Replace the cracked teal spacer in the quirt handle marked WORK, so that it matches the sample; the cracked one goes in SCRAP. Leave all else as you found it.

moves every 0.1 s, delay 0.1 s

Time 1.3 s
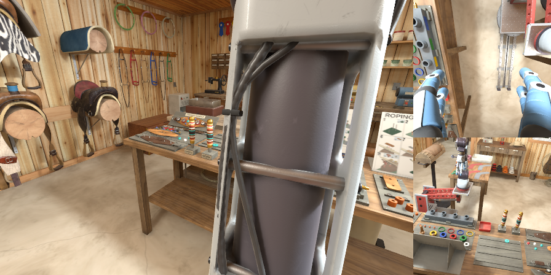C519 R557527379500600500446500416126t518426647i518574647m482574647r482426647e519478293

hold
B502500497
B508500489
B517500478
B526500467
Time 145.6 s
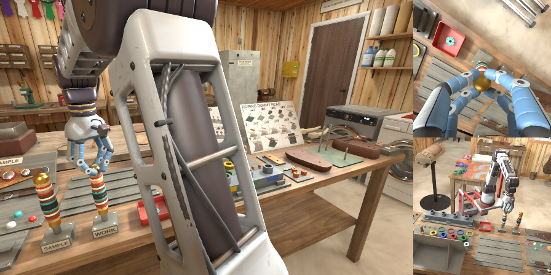C520 R425564373500600500441500420006t519490645i518512645m482511645r482489645e487483304

R500500500500541500500
R500499500500537500500
R500499500500536500500
R500499500500536500500
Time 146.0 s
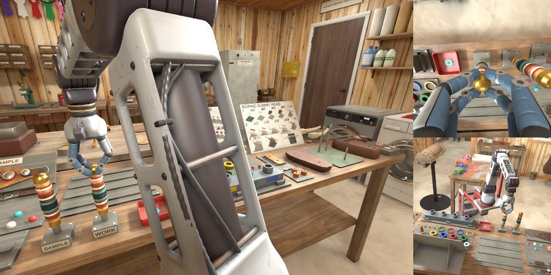C520 R425564373500600500405500469005t519490645i518511645m482510645r482489645e487483304

R500499500499536500500
R500499500499535500500
R500499500500535500500
R500499500500536500500
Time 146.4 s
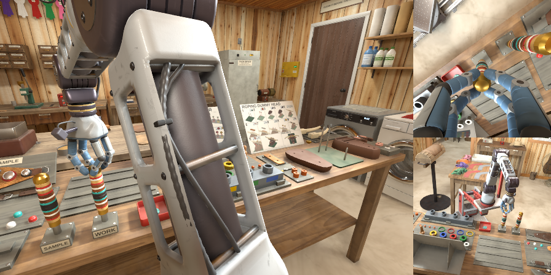C520 R425564373500600499402500522005t519490646i518511645m482510645r482489645e487483304

R500499500500536500500
R500499500500535500500
R500499500500535500500
R500499500500536500500
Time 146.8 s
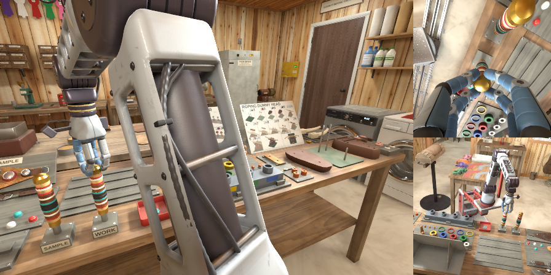C520 R425564373500600500427500569005t519490646i518511645m482510645r482489645e487483304

R500499500500536500500
R500499500500536500500
R500499500500536500500
R500499500500535500500
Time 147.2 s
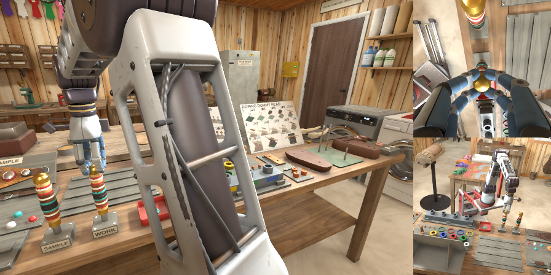C520 R425564373500600500473500596005t519490646i518511645m482510645r482489645e487483304

R500499500500535500500t499508497m501489496r501510496
R500499500500536500500t499509496i501490496m501488495r501511495
R500499500500536500500t499510496i500487495m500486494r500513495
R500500500500494500500t499511495i500486494m500485493r500513494
